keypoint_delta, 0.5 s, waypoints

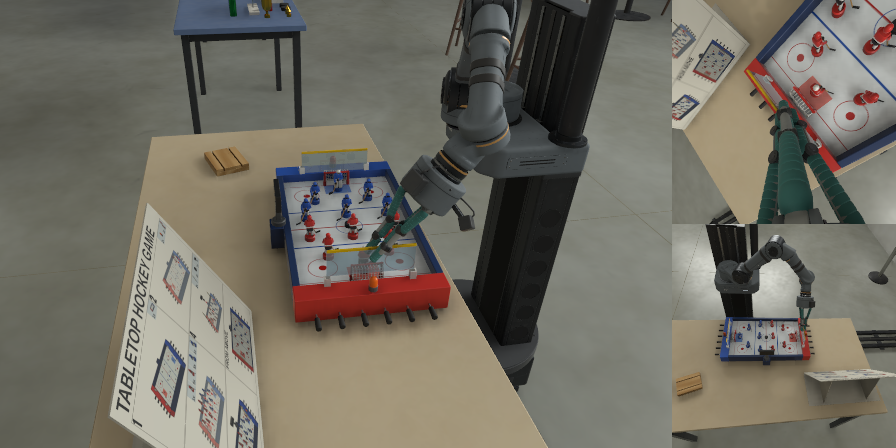R 81 615 835, -58 81 -9, -15 0 99, 8. Base. Camera 739, 1 55 83, 100 -1 0

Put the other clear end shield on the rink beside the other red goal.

R500510500499500507501500492 B500500500
